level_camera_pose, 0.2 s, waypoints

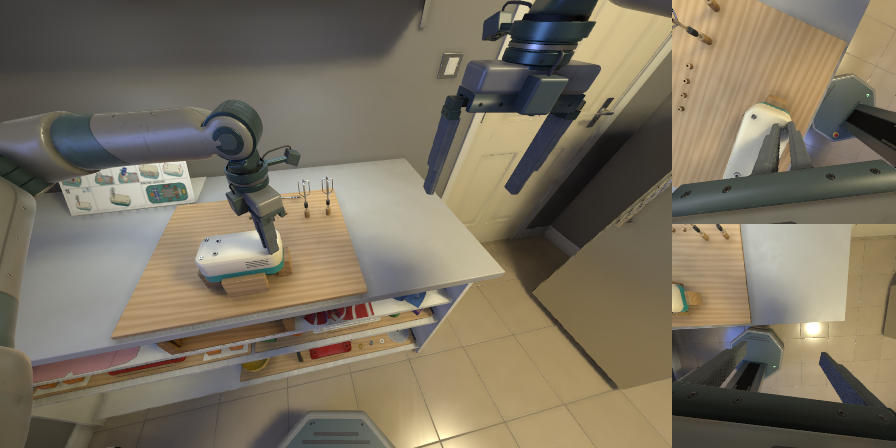R 225 208 313, 0 100 0, 100 0 0, 128. L -151 388 340, 0 100 0, 66 0 -75, 15. Base. Camera 1401, 0 69 73, 100 0 0
R556552328500600500600500500128 L462597335500600500566500425015 B500500500

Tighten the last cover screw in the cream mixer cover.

L462597335500600500598500482015
